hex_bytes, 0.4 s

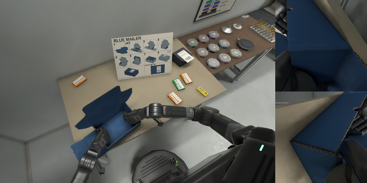R -30 851 333, -31 72 63, -75 22 -62, 40, tips 15 19 124, 21 77 125, 4 71 125, -12 70 122, -28 72 109. L -210 868 206, -43 73 53, -77 1 -63, 0, tips 10 -43 122, 18 -56 125, 4 -53 126, -13 -51 122, -28 -51 109. Base. Camera 885, 1 86 51, 100 -1 0

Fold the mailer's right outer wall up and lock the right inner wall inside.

8027D47FC81D7EF7EEFFF8289C87707F87227DB80A79B7DE8008028007FF803800800804803800800800FFE800800800800800800800800800800800800800800800800800800
